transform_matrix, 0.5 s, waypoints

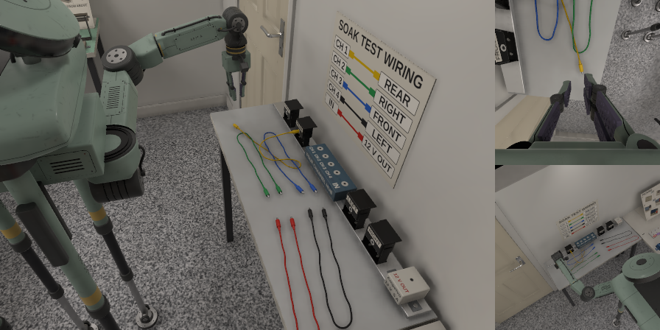R 615 393 147, 1 0 -100, -99 -12 -1, 22. Base. Camera 374 -657 756, 19 73 -66, 97 -26 -1
matrix: 0.118 -0.993 0.005 0.615 -0.993 -0.118 0.001 0.393 -0.001 -0.006 -1.000 0.147; gripper: 0.022
base: 0.000 0.000 0.000

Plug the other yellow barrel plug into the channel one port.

matrix: 0.390 -0.921 0.002 0.592 -0.921 -0.390 0.000 0.420 0.001 -0.002 -1.000 0.150
